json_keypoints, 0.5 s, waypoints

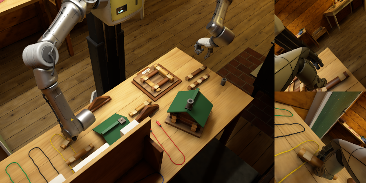R 351 -584 18, 0 0 -100, -94 -33 0, 24, tips 15 30 134, 26 70 136, 7 71 135, -11 43 71. L 491 253 158, 0 0 -100, 100 -5 0, 36, tips 14 -24 134, 26 -77 135, 7 -77 135, -11 -43 71. Base. Camera 1086 -797 1194, -48 43 -77, 67 74 0
{"right": {"points": [351.8, -584.6, 138.1, 372.2, -577.0, 18.0, 330.3, -591.9, 18.2], "thumb": [15.1, 29.9, 134.5], "index": [26.1, 70.3, 135.6], "middle": [6.9, 70.9, 135.3], "ring": [-10.8, 43.3, 71.1]}, "left": {"points": [491.2, 253.5, 278.4, 519.2, 251.9, 158.3, 463.0, 254.4, 158.4], "thumb": [14.3, -24.4, 133.7], "index": [25.6, -76.9, 135.3], "middle": [7.3, -76.9, 135.1], "ring": [-10.7, -43.4, 71.3]}, "base": [0.0, 0.0, 0.000]}

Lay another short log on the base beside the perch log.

{"right": {"points": [352.0, -584.7, 137.8, 363.2, -580.3, 17.8, 339.6, -588.7, 17.8], "thumb": [19.0, 64.8, 119.3], "index": [23.4, 51.4, 129.1], "middle": [5.4, 53.3, 127.5], "ring": [-10.7, 43.4, 65.4]}, "left": {"points": [491.4, 253.5, 278.2, 519.5, 251.8, 158.2, 463.1, 254.4, 158.3], "thumb": [14.5, -24.4, 133.5], "index": [25.6, -77.6, 135.8], "middle": [7.3, -76.9, 135.2], "ring": [-10.6, -43.3, 71.4]}, "base": [0.1, 0.0, 0.000]}
